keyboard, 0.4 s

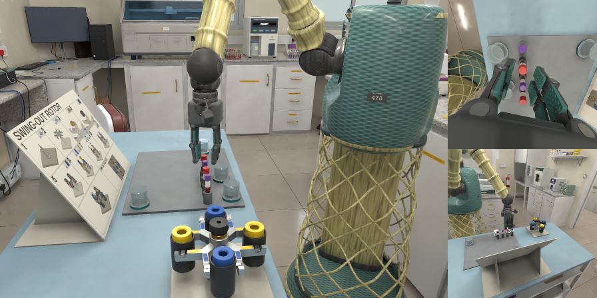R -46 343 827, 0 100 0, -99 0 17, 37. Camera 475, 0 37 93, 100 -1 0

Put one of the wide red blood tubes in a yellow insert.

> f2 w1
